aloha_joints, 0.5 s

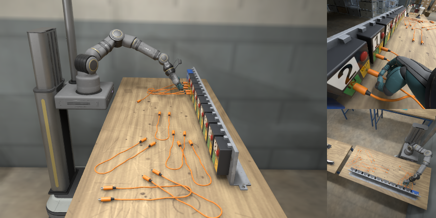R joints -59 60 -60 89 24 34 112, 615 77 897, 58 21 -79, 2 -97 -24, 0, tips 14 32 90, 16 47 91, 5 37 56. Torso joints 539. Base. Camera 447 -1447 1422, 3 92 -40, 100 -2 3
[-1.023, 1.046, -1.049, 1.546, 0.424, 0.590, 1.962, 0.00, 0.014, 0.032, 0.090, 0.016, 0.047, 0.091, 0.005, 0.037, 0.056, 0.539, 0.000, 0.000, 0.000]

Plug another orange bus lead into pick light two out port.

[-0.975, 1.083, -1.037, 1.454, 0.428, 0.630, 1.972, 0.00, 0.015, 0.034, 0.089, 0.016, 0.045, 0.090, 0.005, 0.037, 0.056, 0.539, 0.000, 0.000, 0.000]
